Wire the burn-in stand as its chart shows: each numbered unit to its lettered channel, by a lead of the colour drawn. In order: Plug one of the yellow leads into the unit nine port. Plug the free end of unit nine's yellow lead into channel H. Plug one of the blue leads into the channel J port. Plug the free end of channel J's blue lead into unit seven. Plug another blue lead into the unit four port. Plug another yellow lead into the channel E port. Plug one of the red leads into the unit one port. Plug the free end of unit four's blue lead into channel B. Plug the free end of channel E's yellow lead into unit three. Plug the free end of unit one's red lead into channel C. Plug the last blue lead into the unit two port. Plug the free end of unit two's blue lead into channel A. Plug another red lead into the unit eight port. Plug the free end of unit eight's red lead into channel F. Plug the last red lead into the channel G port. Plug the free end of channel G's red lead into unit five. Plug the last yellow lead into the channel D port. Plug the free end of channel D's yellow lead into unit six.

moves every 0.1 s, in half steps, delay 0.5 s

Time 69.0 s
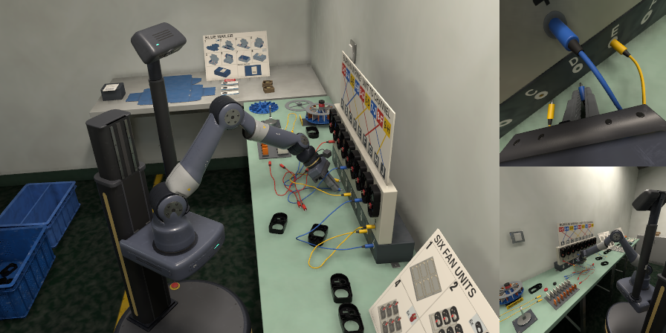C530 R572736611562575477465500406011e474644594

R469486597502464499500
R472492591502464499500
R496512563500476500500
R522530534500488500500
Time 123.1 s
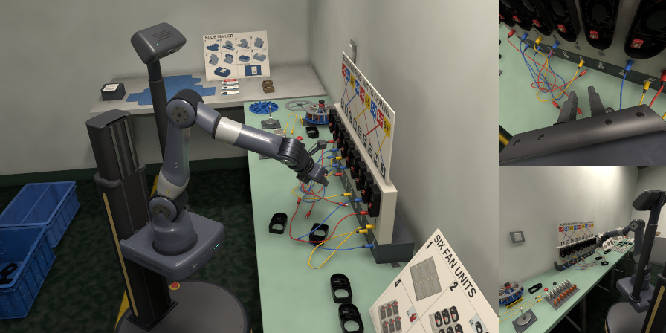C530 R550700569548575545568500427023e446625561

R464564552500466500500
R470578542500472500500
R477576530502480499500
R483560520500486500500
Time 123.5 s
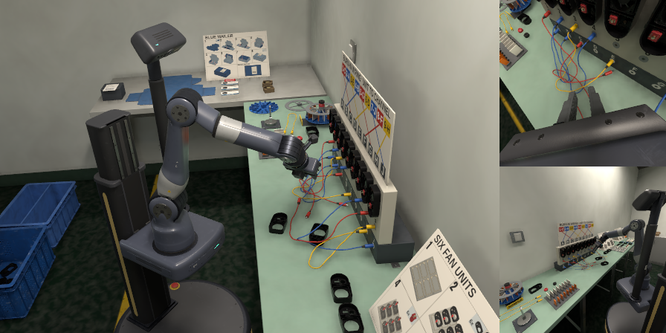C530 R542702582534575557586500449023e446625562

R491536509500492500500
R495518503
R497508499
R498502501
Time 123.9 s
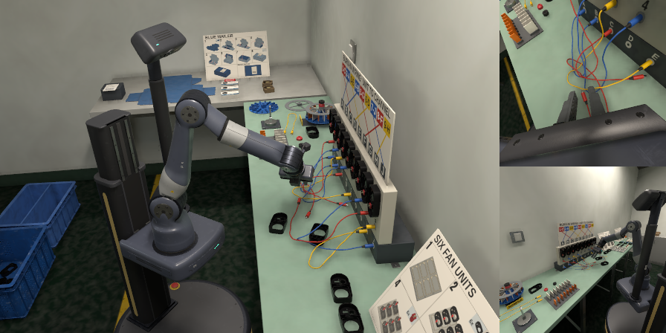C530 R535716593520575562595499470023e452627564

hold
hold
hold
R498516501500498500500
